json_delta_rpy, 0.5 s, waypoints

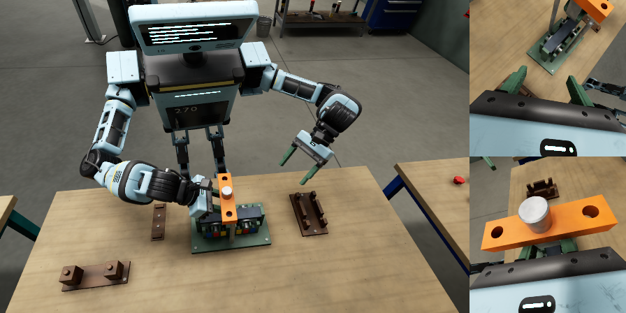R 587 19 173, 10 80 -59, 99 -12 0, 38. L 547 238 220, 25 -60 -76, -92 -39 1, 80. Base. Camera 919 -72 797, -62 19 -76, 25 97 4

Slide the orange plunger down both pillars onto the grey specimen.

{"right": {"position": {"x": 0.3, "y": 12.5, "z": -3.7}, "rotation": {"roll": 0.4, "pitch": -0.3, "yaw": -0.1}, "grip": 0.25}, "left": {"position": {"x": -1.0, "y": -0.1, "z": 0.6}, "rotation": {"roll": 0.0, "pitch": -0.1, "yaw": 0.0}}}
